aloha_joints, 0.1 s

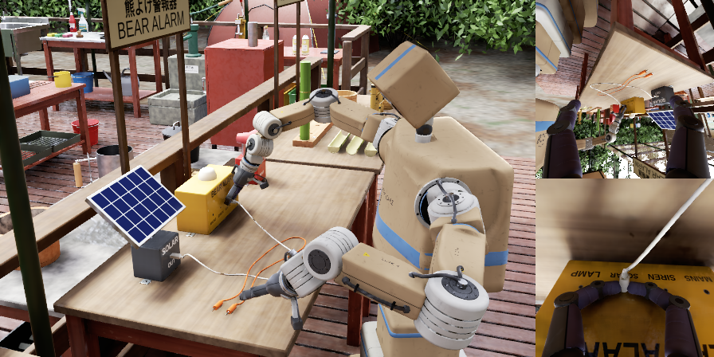R joints 111 59 -120 90 -57 -12 48, 517 -488 50, 45 -15 -88, 33 94 0, 6, tips 0 -12 130, 0 10 130. L joints 75 75 -59 115 -60 31 -27, 377 251 161, 16 -76 -63, 98 21 0, 126, tips 0 75 146, 0 -74 147. Torso joints 416. Base. Camera 416 1303 811, -1 -93 -35, -100 2 -1
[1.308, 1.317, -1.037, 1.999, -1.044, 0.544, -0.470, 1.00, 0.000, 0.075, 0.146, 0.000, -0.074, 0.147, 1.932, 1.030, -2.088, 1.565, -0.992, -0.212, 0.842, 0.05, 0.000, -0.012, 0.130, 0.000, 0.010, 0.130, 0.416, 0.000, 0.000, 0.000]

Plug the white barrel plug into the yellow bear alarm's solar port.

[1.309, 1.316, -1.037, 1.998, -1.044, 0.544, -0.470, 1.00, 0.000, 0.075, 0.146, 0.000, -0.074, 0.147, 1.933, 1.032, -2.088, 1.571, -0.995, -0.214, 0.844, 0.08, 0.000, -0.015, 0.130, 0.000, 0.013, 0.130, 0.416, 0.000, 0.000, 0.000]
